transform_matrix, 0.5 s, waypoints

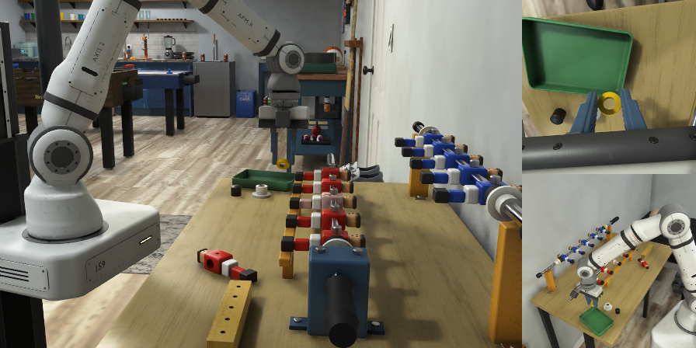R 407 331 71, 2 -6 -100, 97 25 0, 28. Camera 815 -848 331, -36 91 -23, 93 37 0
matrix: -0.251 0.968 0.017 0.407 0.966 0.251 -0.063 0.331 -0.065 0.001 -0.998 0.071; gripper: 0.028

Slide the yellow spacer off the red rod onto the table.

matrix: -0.218 0.967 -0.134 0.353 0.821 0.256 0.511 0.204 0.528 0.001 -0.849 0.062; gripper: 0.000
